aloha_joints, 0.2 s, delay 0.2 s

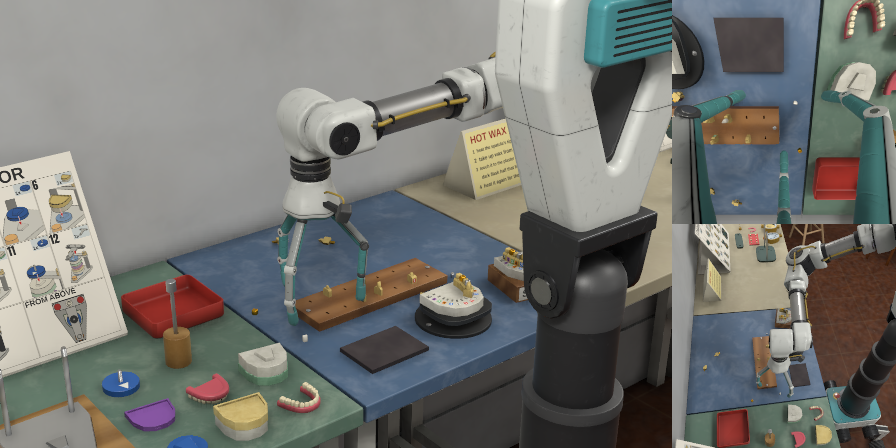R joints 61 17 -92 100 61 -86 24, 477 62 67, 0 0 -100, 48 88 0, 129, tips 0 -72 200, 61 35 200, -62 36 200. Torso joints 514. Base. Camera -753 878 869, 74 -52 -42, -58 -82 -1
[1.070, 0.288, -1.598, 1.751, 1.065, -1.498, 0.417, 0.74, 0.000, -0.072, 0.200, 0.061, 0.035, 0.200, -0.062, 0.036, 0.200, 0.514, 0.000, 0.000, 0.000]

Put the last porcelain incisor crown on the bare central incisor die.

[0.978, 0.255, -1.499, 1.734, 0.988, -1.586, 1.064, 0.54, 0.000, -0.055, 0.200, 0.044, 0.025, 0.200, -0.045, 0.027, 0.200, 0.515, 0.000, 0.000, 0.000]
